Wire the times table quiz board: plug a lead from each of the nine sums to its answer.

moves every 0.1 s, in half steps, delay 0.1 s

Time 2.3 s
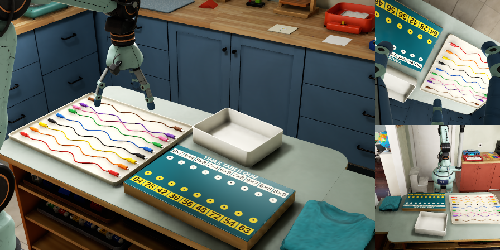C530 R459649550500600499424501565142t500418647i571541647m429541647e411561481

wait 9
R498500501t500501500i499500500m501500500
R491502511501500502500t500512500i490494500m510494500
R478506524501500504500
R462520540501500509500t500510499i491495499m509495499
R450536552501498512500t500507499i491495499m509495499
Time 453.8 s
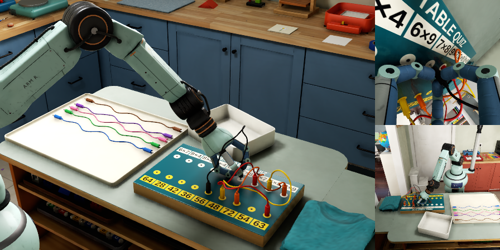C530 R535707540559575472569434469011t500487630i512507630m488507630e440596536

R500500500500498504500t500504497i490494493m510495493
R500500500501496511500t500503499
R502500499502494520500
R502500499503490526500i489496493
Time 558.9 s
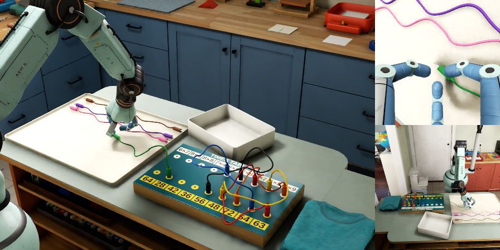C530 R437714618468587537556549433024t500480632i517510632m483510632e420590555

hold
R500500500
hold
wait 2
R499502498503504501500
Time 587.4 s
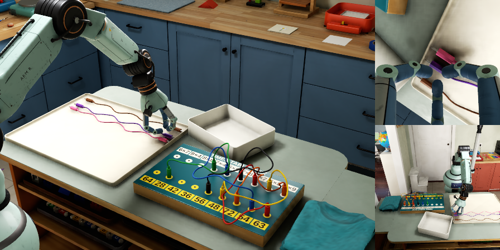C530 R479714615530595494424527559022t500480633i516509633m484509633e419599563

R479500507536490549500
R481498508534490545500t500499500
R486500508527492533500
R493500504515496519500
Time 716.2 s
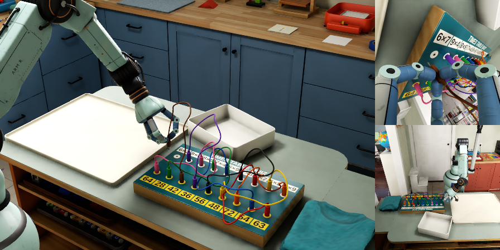C530 R485701574552576462563435456010t500488629i512505630m488506630e415586554

R515504490
R507502496i488498492m511498492
R504500498
hold
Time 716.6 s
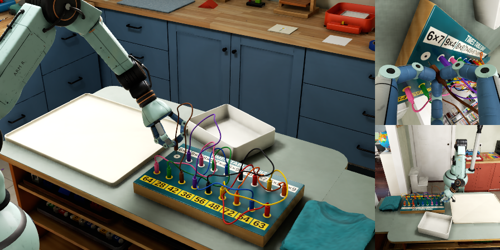C530 R489702572552576462563435458010t500488629i512506630m488506630e418587553

hold
Rm512498492
R498502501502500499500
R500504504
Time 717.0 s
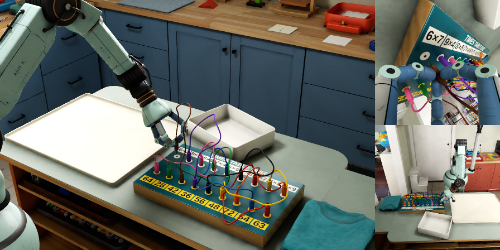C530 R490702572553576462563435457010t500488629i512506630m488506630e418587553

R499506507
R499508507
R499508503
R500506500
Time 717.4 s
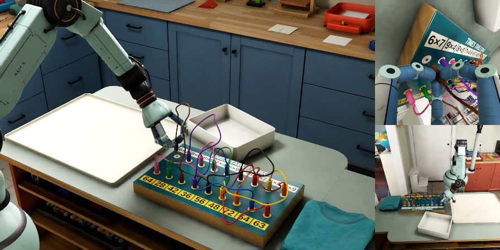C530 R489703573553576462563435457010t500488629i512506630m488506630e418588554

R500506500
R502506499m512498492
R501504497
R501504497
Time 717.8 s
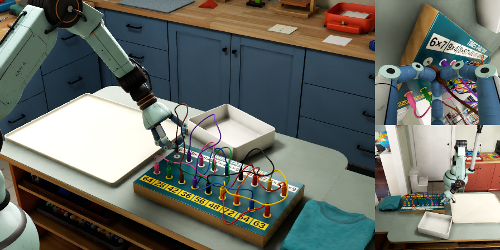C530 R490705573553576462563435457010t500488629i512506630m488506630e419589555

hold
R500504500t500500501
R500504500
R500504500
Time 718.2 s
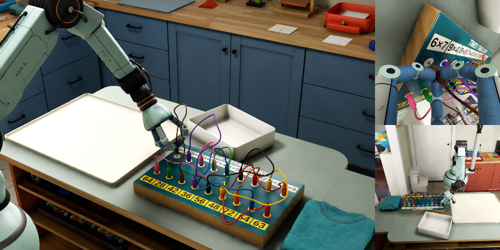C530 R490706573553576462563435457010t500488630i512506630m488506630e419589555

R500504500t500503497i491496494m508496494
hold
hold
R500500500t500502499i490497494m509497494
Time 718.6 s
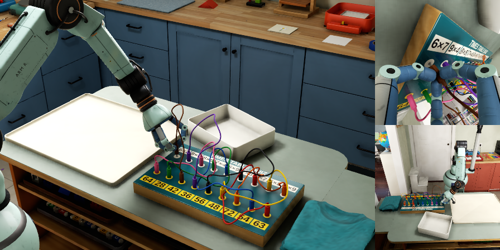C530 R490706573553576462563435457009t500489628i512505630m488505630e419590555

Rt500501500m510497494
hold
Ri490497493
Rm510497493
Rt500501501
R500500500504500503500i489497493m511497493
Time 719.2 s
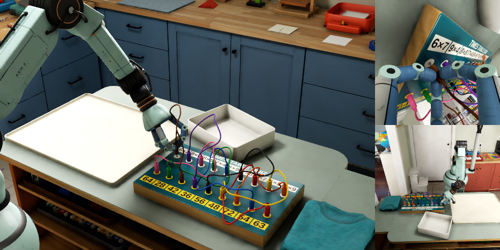C530 R490706573553576462563435457009t500489628i512505630m488505630e419590555

R500500500507502510500m511497492
R500500500512502518500t500501500
R500502500517500523500i490497493m510498493
R500502500521500525500
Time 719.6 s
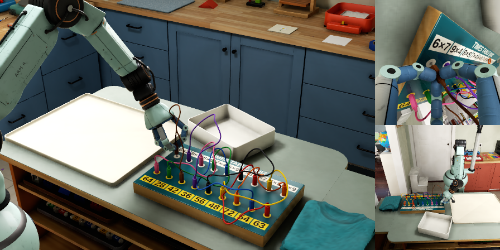C530 R489706573545583467568444452009t500489629i512505630m488505630e420588553

R501500502522500529500t500500501i491498494m509499494
R501500502521500530500
R503500501521500530500t500500499i492498495m507498496
R502500499522500529500i493498496
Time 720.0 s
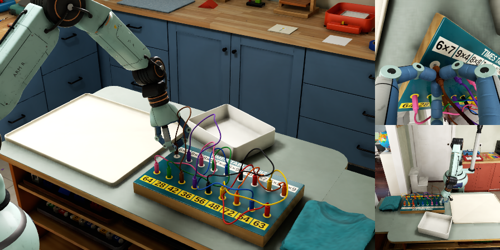C530 R489706573526595481577468445009t500489630i512505630m488505630e422585547

R502500499522500529500m506498497
R502502499520500528500i492498495m507498496
R503502501517500523500t500502499i491498495m509497495
R501502502513500516500i491497494m509497494
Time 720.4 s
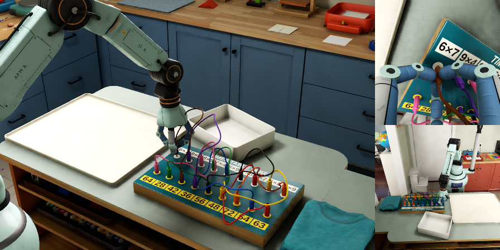C530 R489706573505600496581493442009t500488629i512504630m488505630e427586542

R500502500507500508500i492498495m509497495
hold
Rt500503498i491497495m510496494
hold
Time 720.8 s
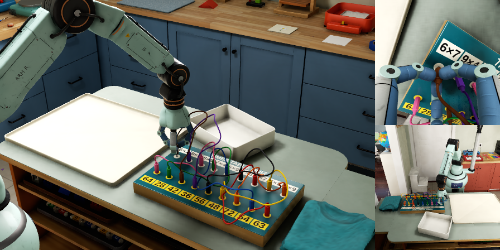C530 R489706573500600500582500442009t500489629i512504630m488505630e430587540

Rm509496494
R500502500
R502504499t500502498i492498495
R503504496
R503504496
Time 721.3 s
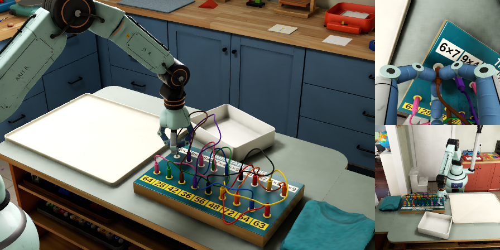C530 R489707573500600500582500442009t500489629i512504630m487505630e430587540

R501506497t500502499
hold
hold
hold
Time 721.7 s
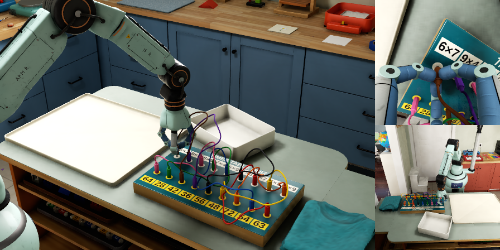C530 R489707572500600500582500442009t500489628i512504629m487505630e430587540

hold
R500504500t500507496i486495490m515494488
R500506500t500512492i480491483m521490481
R500510500
R500512500m522490480
R500514500
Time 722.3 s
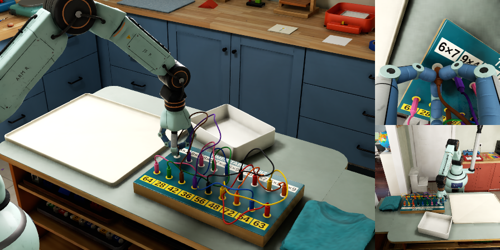C530 R489708572500600500582500442009t500489628i512504629m487505630e430588540

R500516500
R498520501m522489480
R500520500
R500518500i479490482m522490482
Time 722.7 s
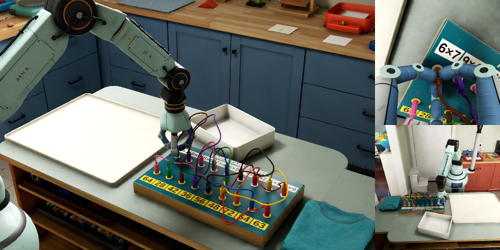C530 R489709573500600500582500442009t500489628i512505629m487505629e431589540

hold
hold
R500510500
R500504500
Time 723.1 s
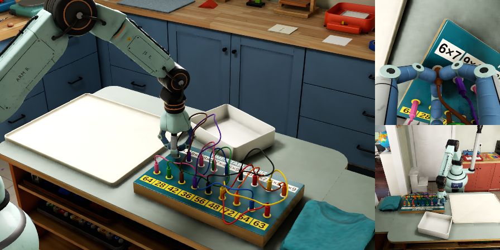C530 R489709573501600500582500442009t500489628i512505629m487505629e431589541

R500500500
R500498500
hold
hold
R500498500
hold
Rt500512490i479490480m521490480
hold
hold
R500496500
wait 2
R498498501t500506495i488495491m512494491
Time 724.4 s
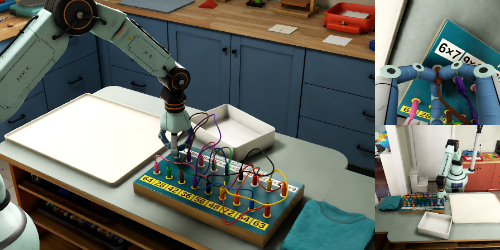C530 R489709572500600500582500442008t500489629i512504630m488505630e431588540

R498500501t500501500i499500500m501500500
Rt500498500i502501500m498501500
Rt500496500i503502500m497502500
hold
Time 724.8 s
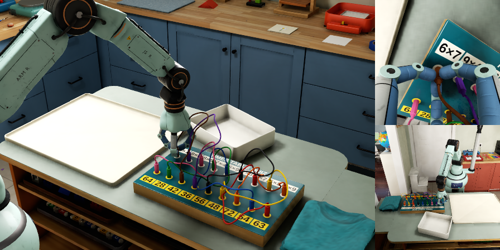C530 R489709573500600500582500442011t500488629i513505630m486506631e431588540

R500502500i502501500
Rt500497502i501502501m499501501
R500500500t500497503i501502502m499502502
R500490500t500497503i501502502
R500476500i501502501m499502501
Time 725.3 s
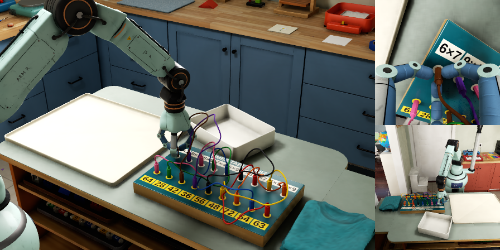C530 R489709573500600500582500442017t500483631i515507631m484507631e431588540

R499456498
R499436498t500499500
R500418500t500499500
R500406500
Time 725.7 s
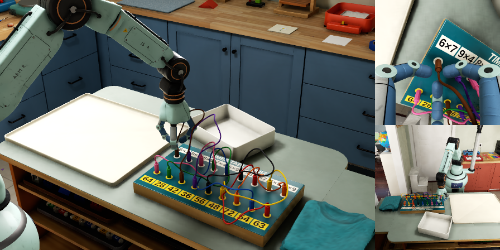C530 R489700572500600500582500442021t500482632i516509632m484509632e427584538

R500398500
R498398501
R500398500
R500404500
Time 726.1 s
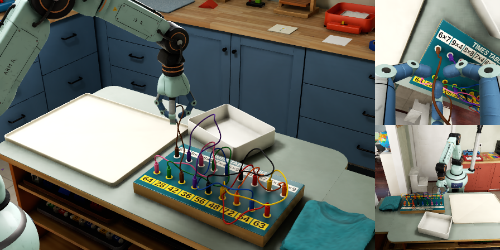C530 R489678573500600500582500442021t500481632i516509632m484509632e420576534

R500424500
R500448500
R502468499
hold
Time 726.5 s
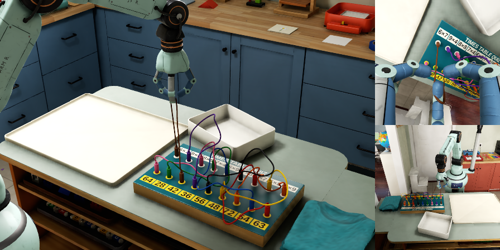C530 R489662573500600501581500442023t500481632i516509632m482511635e416572531

R498498501
Rm502499498
hold
Rm502499499
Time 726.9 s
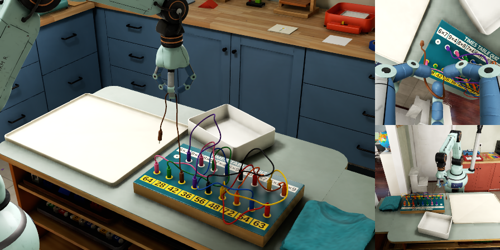C530 R489660573500600500581500442022t500481632i516509632m483510633e415572531

Rm502499499
hold
hold
hold
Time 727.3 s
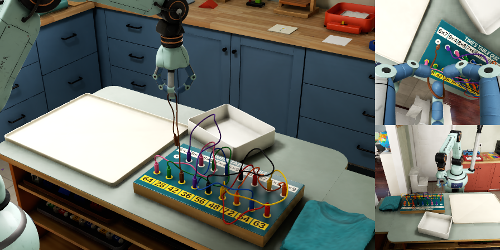C530 R489660573500600500581500442022t500481632i516509632m483510632e415572531

hold
Rm501499500
R500498500
hold
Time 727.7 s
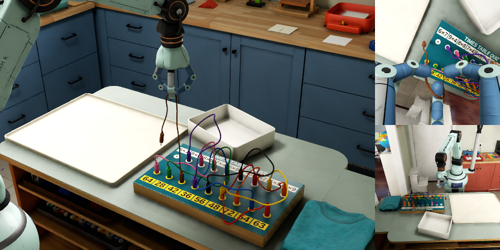C530 R489660573500600500581500442021t500481632i516509632m484509632e415572531

hold
hold
hold
hold
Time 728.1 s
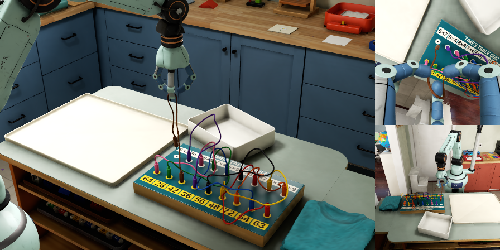C530 R489660573500600500581500442021t500481632i516509632m483509633e415572531

hold
hold
hold
Rm502500499
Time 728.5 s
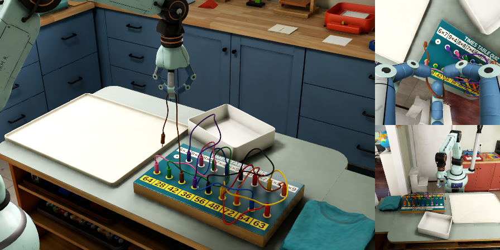C530 R489660573500600500581500442021t500481632i516509632m483509633e415572531

hold
hold
hold
Rm501499499
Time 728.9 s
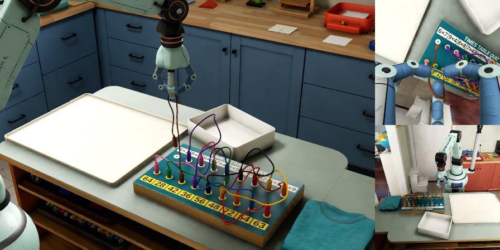C530 R489660573500600500581500442021t500481632i516509632m484510633e415572531

hold
hold
hold
hold
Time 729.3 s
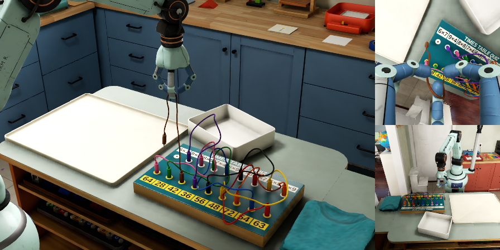C530 R489660573500600500581500442021t500481632i516509632m484510633e415572531

hold
hold
hold
hold
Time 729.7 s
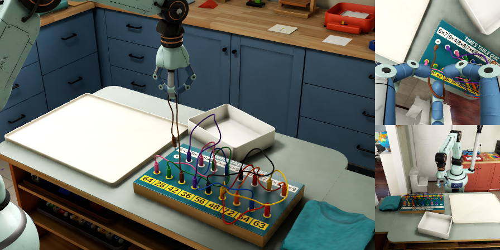C530 R489660573500600500581500442021t500481632i516509632m484510633e415572531

hold
hold
Rm500499499
hold
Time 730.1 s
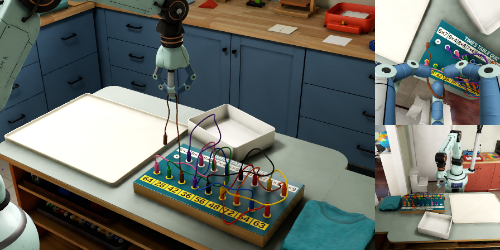C530 R489660573500600500581500442021t500481632i516509632m484510633e415572531

hold
hold
hold
hold
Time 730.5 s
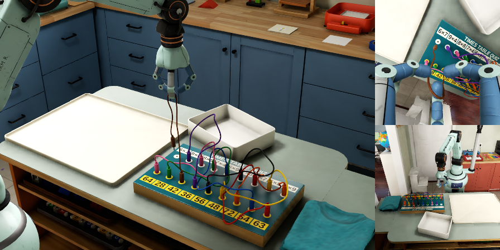C530 R489660573500600500581500442022t500481632i516509632m483509632e415572531

Rm502500499
hold
hold
hold
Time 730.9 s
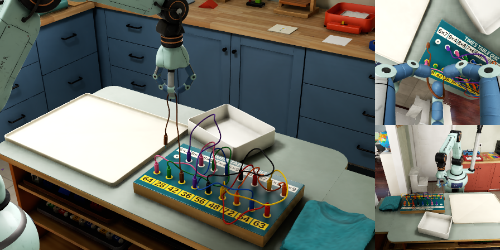C530 R489660573500600500581500442022t500481632i516509632m483510632e415572531

R489502508m501499500
R476504518
R462508527
R450510534m502499499
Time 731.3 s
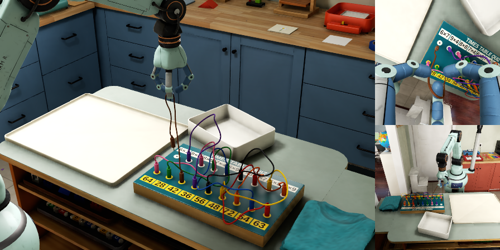C530 R487660574500600500581500442022t500481632i516509632m483510633e414571531

R448508538
R448510538
R451514536
R455516534m503497497
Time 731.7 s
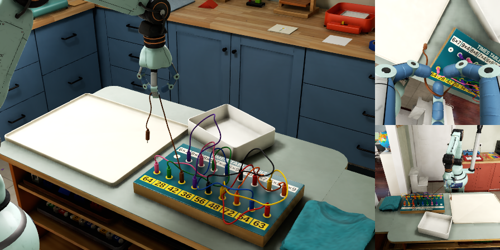C530 R474664583500600500582500442023t500481632i516509632m482511634e408569533

R456520533m503497497
R459526529m502497498
R461526525m502497498
R460526526
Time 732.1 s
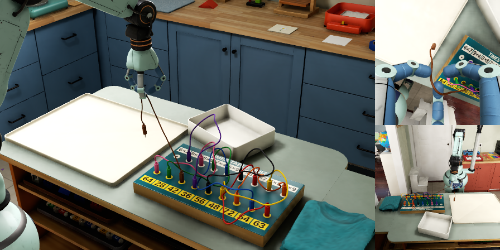C530 R466668589500600500582500442022t500481632i516509632m484511632e406569535

R461526528m502496498
R464528526
R472530520m502497499
R481530510
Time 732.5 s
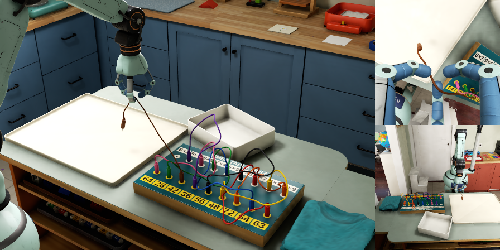C530 R458674595500600500582500442021t500481632i516509632m484509632e404569538

R488534504m501500500
R492536502m499502501
R494528501m498502501
R496518502m498502501
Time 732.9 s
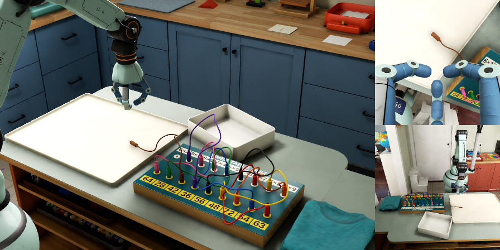C530 R454682596500600500582500442020t500481632i516509632m485508631e405571541

R497510499
hold
hold
hold
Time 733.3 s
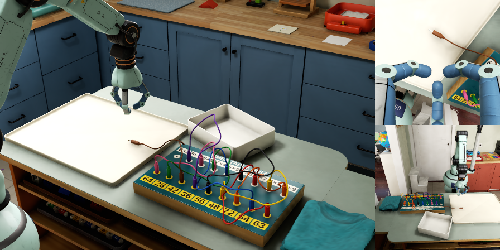C530 R454684597500600500582500442021t500481632i516509632m484509632e406572541

hold
R500510504504498507500t500499500i501501500m499501500
R501520511509496516500
R503536519513494525500
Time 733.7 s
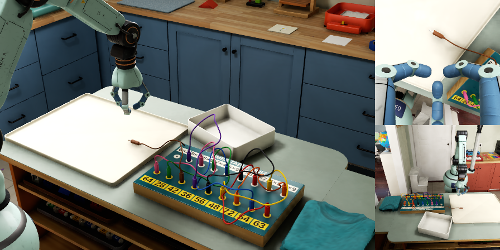C530 R453685597498600501582502443022t500481632i516509632m483510632e407572542

R505548527520494532500
R506562531525494539500
R506572531528492539500
R504572525524494532500
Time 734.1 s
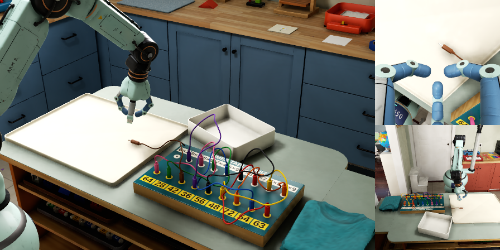C530 R453695603475596514581529448024t500480632i517510632m483510632e418582546

R503570519517496523500
R501562511509498513500
R500548504506500506500
R500532500
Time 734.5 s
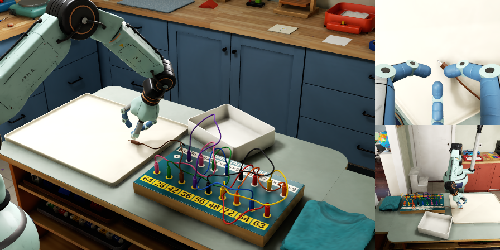C530 R453710607457587524575549456024t500480632i517510632m483510632e430596551

R499520498
R500510500
hold
hold
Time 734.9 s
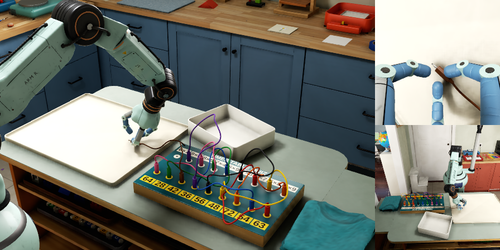C530 R453715607456586525575551457024t500480632i517510632m483510632e431599552

hold
R501500497500496500500
R503502496499492498500
R503506496499492498500
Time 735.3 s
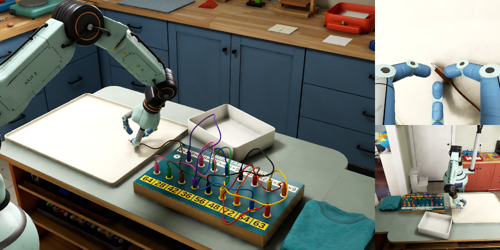C530 R454715607456586524576550458024t500480632i517510632m483510632e432599552

R499510498
R500510500
R500508500
R500506500
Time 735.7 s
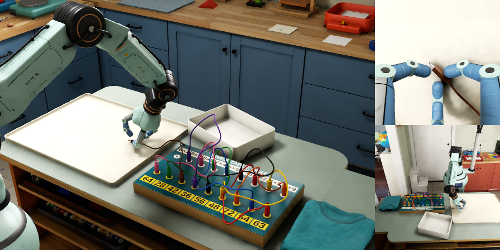C530 R454717606456587523577550460024t500480632i517510632m483510632e432601553

R500506500
R500506500
R500506500
R500508500
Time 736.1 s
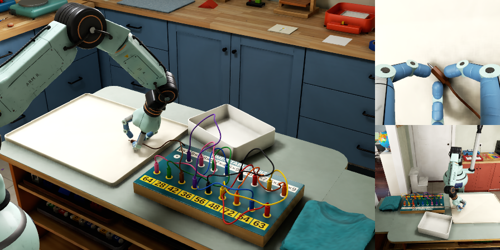C530 R454719606456587523577550460024t500480632i517510632m483510632e433602553

R500510500
R500512500t500502500i499499500m502499500
R500500500i498499500m502499500
Rt500505497i494498497m506498497
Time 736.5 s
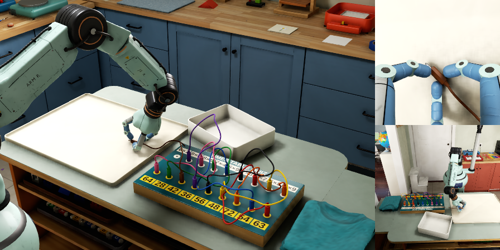C530 R454720606456587523577550460022t500481632i516509632m483508631e433602554

Rt500508496i490495494m510495494
R500500500t500508496i490494494m510495494
hold
Rt500502500i491497495m509497495
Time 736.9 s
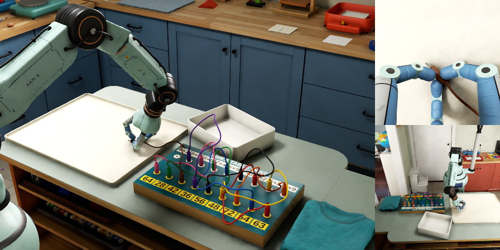C530 R454719606456587523577550460011t500489628i513506630m487506630e433602554

Rt500496503i498501500m501501500
Rt500499502i493498497m507498497
Rt500504499i488496493m512495493
Rt500506497i488495492m512495492
